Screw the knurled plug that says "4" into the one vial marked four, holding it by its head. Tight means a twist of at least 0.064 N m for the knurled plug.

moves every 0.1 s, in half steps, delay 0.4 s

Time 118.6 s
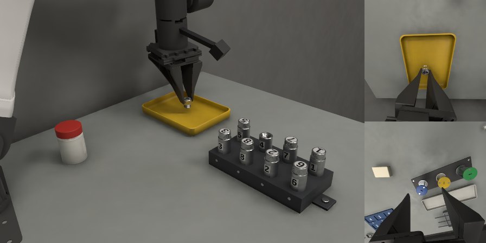C528 R577552264500600501450499586075 L500570413504600503414505449017

L568484359491488509506
L572498364
L573508376
L572516391
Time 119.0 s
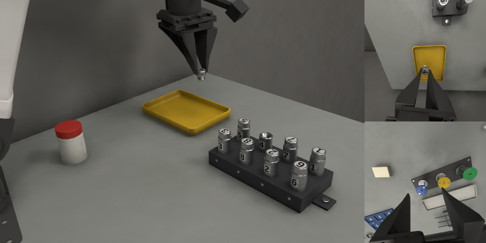C528 R577552264500600501449499586075 L508555401504600502413505451016

L562526410499486502500
L551530434
L538528461
L525526481
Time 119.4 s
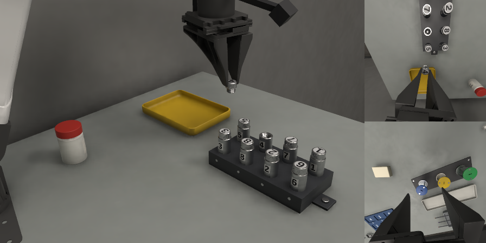C528 R577552264500600501450499586075 L519555380501600499413501451016

L516520495
L511512501501494498500
hold
hold
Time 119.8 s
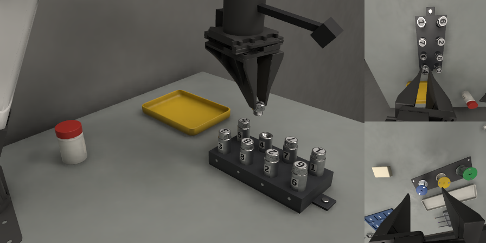C528 R577552264500600501450499586075 L525559369500600498414499448016

hold
hold
L509514500
L512524499
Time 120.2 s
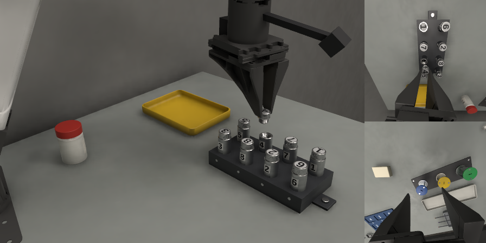C528 R577552264500600501450499586075 L527560368500600499416499446016

L513528500
L513524502
hold
hold
hold
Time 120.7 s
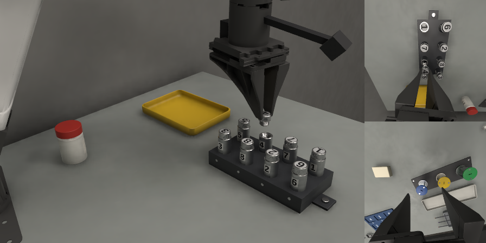C528 R577552264500600501449499586075 L527562368499600498416499446016

hold
hold
L503506499
L501508498
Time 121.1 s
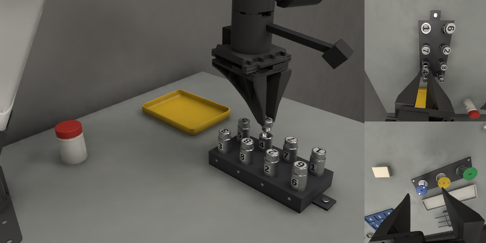C528 R577552264500600501450499586075 L528564368500600499416500446016

L501510498
L503512499
L506510501
L506510501
hold
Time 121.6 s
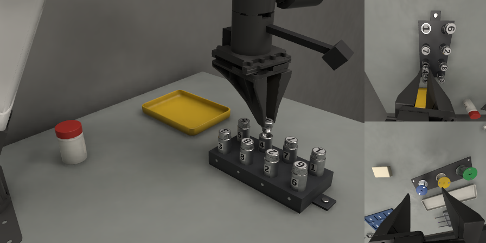C528 R577552264500600501450499586075 L528564368500600499416499446016

hold
hold
hold
hold
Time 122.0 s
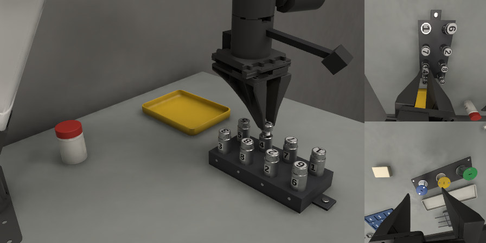C528 R577552264500600501450499586075 L528566368500600499416499446017

L495502497501530498500
L487502496501564498500
L485502495502608496500
L485502495502644496500
L484502496501668498500
L485502499501682498500
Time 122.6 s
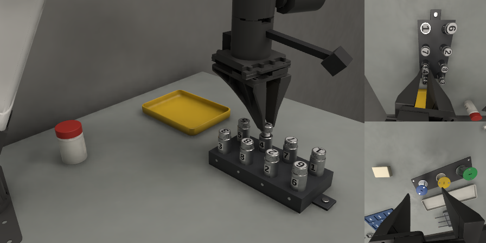C528 R577552264500600501450499586075 L528566368501600499413500451017

L487502500501688498500
L489502504501690498500
L493500505503690499500
L496500507503690499500
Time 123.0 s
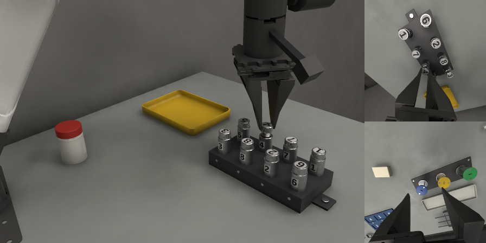C528 R577552264500600501449499586075 L528566368503600500401503513017

L500500509501690498500
L504498511501690498500
L508498511502690496500
L513498511501692494500
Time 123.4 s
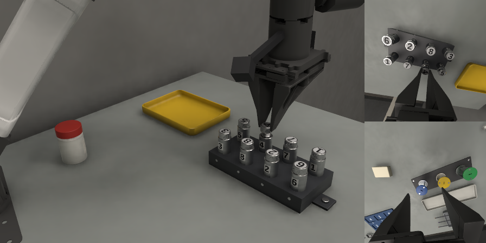C528 R577552264500600501450499586075 L528566368504600499444503583017

L515498510501692494500
L518496509500692491500
L520496505500692491500
L519496503499688488500
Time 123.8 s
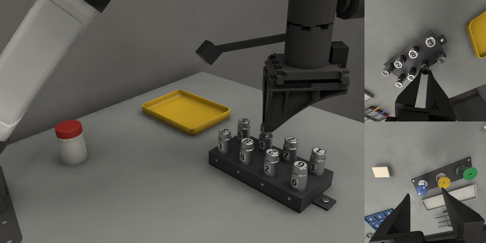C528 R577552264500600501450499586075 L528566367502600497524503597017

L515496501501670489500
L513494500501644489500
L513494500500602491500
hold
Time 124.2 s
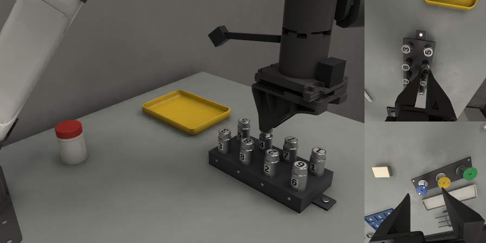C528 R577552264500600501450499586075 L527566368499600495588503547017

L513494500501536494500
hold
hold
L511494501501502494517
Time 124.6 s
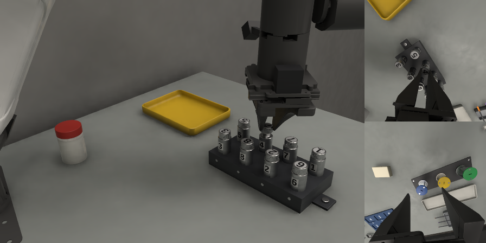C528 R577552264500600501450499586075 L527566367498600495600501493017

L508496502501492494500
L496498500501466494500
L480502499501434498500
L478502496500396500500
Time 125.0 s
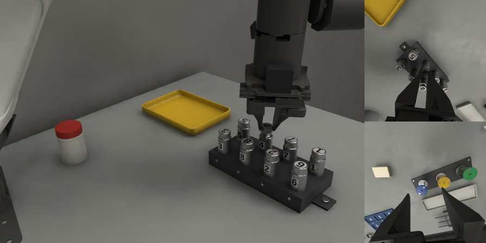C528 R577552264500600501450499586075 L527566367498600495599501486019

L485498495501364503500
L496498494501342503500
L499500493500330504500
L496502491498322508500
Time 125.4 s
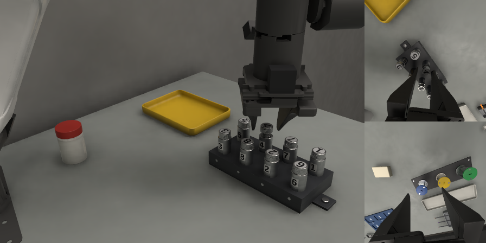C528 R577552264500600501450499586075 L526567367500600495600500505034

L493502492497318510500
L496502491496318512500
L498502490496318512500
L500500491496318512500
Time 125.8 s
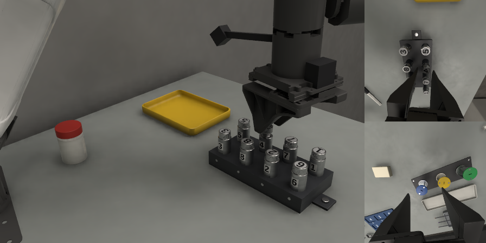C528 R577552264500600501450499586075 L528566367504600496573500568034

L502500492496318512500
L505500494496318512500
L507500495496318512500
L511502496495318511500
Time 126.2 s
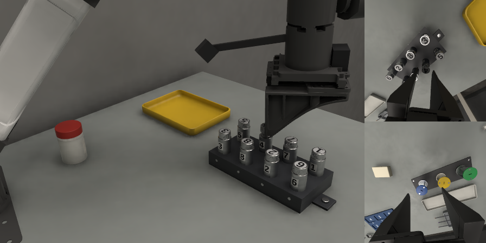C528 R577552264500600501450499586075 L529566368505600497502503600034

L513502497496318509500
L513498500499318506500
L516496504500320504500
L515498505501334503500
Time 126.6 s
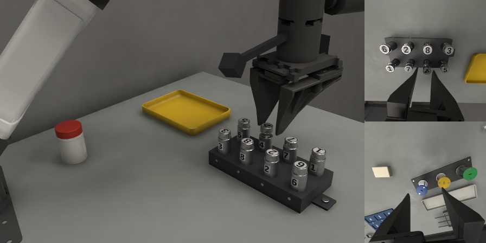C528 R577552264500600501450499586075 L529567368502600497429503570034

L514498507502356501500
L513498506503386499500
L513498506502416496481
L513498506502446496500
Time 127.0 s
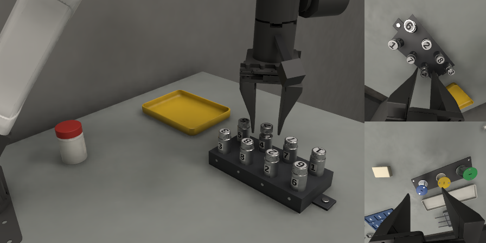C528 R577552264500600501450499586075 L527567367499600496400499499034

hold
L503498504500484500495
hold
hold
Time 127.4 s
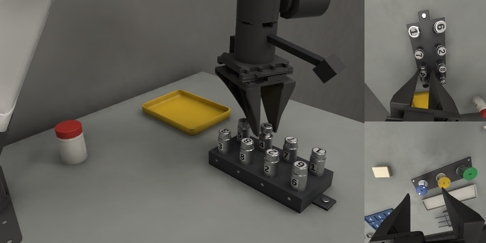C528 R577552264500600501450499586075 L528567367501600496411499455017

L499498502501500498500
L490498497501526498500
L479498494502560496500
L476498495503604495500
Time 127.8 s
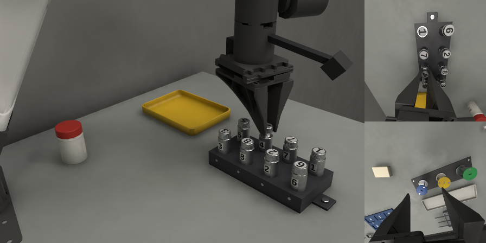C528 R577552264500600501450499586075 L528567368501600496413499450017

L475498496503640495500
L479498498504666497500
L481498502503680499500
L484498505503686499500
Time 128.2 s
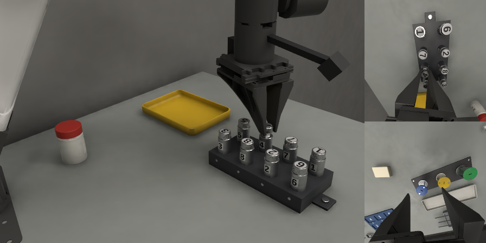C528 R577552264500600501450499586075 L528567367502600497407501464017

L486498511504688497500
L492498512504690497500
L496498513503688495500
L502498514503688495500
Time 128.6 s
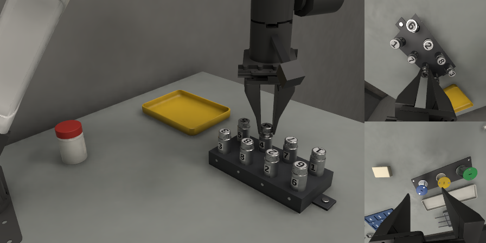C528 R577552264500600501449499586075 L528567367502600497406503535017

L507496513501688494500
L513496513502688492500
L518496513502688492500
L521496511501688489500
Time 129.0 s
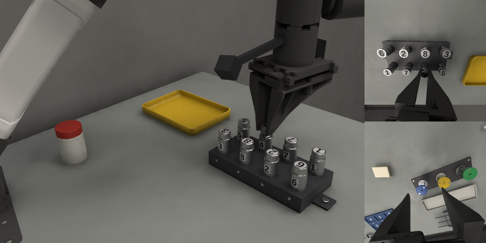C528 R577552264500600501450499586075 L527567367501600497464503593017

L524496510499688488500
L524496505499688488500
L523496503499686488500
L518496500499668488500
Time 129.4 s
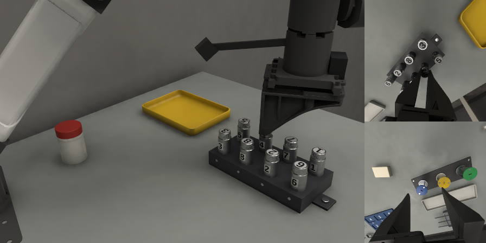C528 R577552264500600501450499586075 L527567368499600497545503589017

L514496498498642490500
L513494497500602491500
hold
hold
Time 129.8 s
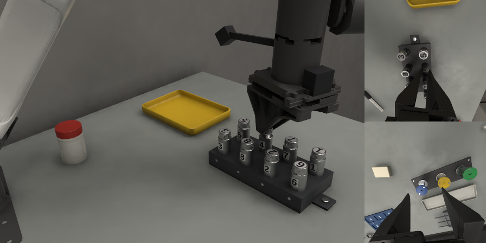C528 R577552264500600501450499586075 L527568368499600497596502529017

L508494497499506497517
L504496497497482496500
L492494494498454499500
L478496491497424501500
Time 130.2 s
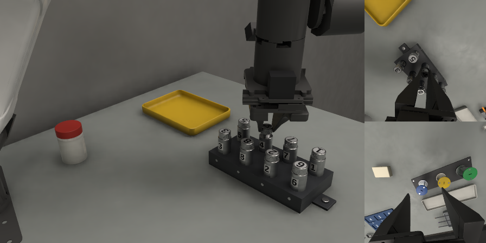C528 R577552264500600501450499586075 L527568368500600498599500489017

L475496488496390503500
L479498488496362504500
L487500487496342504500
L492502485496330507500
